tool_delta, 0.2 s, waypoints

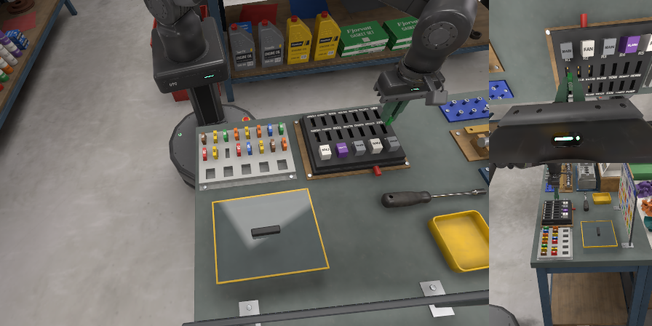R 300 498 411, -1 100 0, -100 -1 -9, 8. Base. Camera 588, -8 86 51, 100 9 0

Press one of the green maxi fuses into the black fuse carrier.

R500493515501500500492 B501501500
